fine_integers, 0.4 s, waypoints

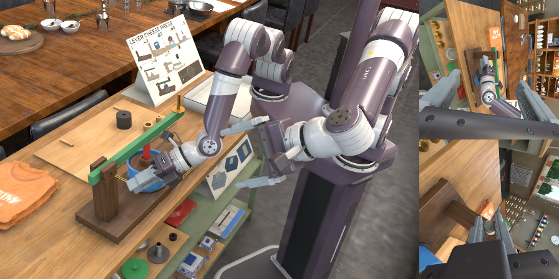R 601 -42 203, 82 -24 -53, 58 31 76, 21. L 500 223 453, 44 -68 -59, 1 -65 76, 94. Base. Camera 914 716 947, -47 -67 -58, -85 52 9
60139,-4207,20287,13779,16687,4793,2052,50034,22337,45322,22338,2453,5178,9400,0,0,0

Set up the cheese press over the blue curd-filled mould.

60546,-4691,20287,13775,16687,4786,1053,50010,22268,45342,22333,2465,5114,9400,22,12,5
